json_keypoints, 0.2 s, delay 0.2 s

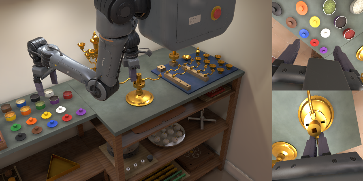R 336 9 134, 0 -1 -100, -96 28 0, 11. L 460 400 170, 0 0 -100, 57 -82 0, 94. Base. Camera -722 682 898, 70 -45 -56, -56 -82 -3
{"right": {"points": [336.5, 9.9, 254.3, 350.8, 4.5, 134.3, 321.1, 13.2, 134.4]}, "left": {"points": [459.4, 400.7, 289.5, 492.1, 353.3, 169.8, 427.1, 446.9, 169.3]}, "base": [0.0, 0.0, 0.000]}

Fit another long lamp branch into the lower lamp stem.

{"right": {"points": [336.9, 9.2, 249.7, 346.1, 5.6, 129.7, 326.8, 11.2, 129.7]}, "left": {"points": [459.4, 400.8, 289.6, 492.1, 353.4, 169.8, 427.0, 447.1, 169.3]}}
